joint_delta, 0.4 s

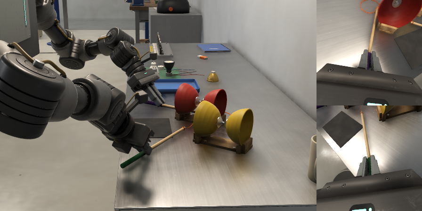R joints 70 44 -101 120 -24 -25 -101, 478 -95 19, 34 63 -70, 88 -48 0, 10. L joints 9 47 -11 124 -60 -38 -103, 491 298 19, 63 -33 -71, -47 -89 0, 10. Torso joints 750. Camera 580 -1082 460, -6 95 -31, 100 7 0

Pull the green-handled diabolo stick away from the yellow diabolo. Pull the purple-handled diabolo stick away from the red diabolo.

R568527522563432506582490 L604566489514411564626490
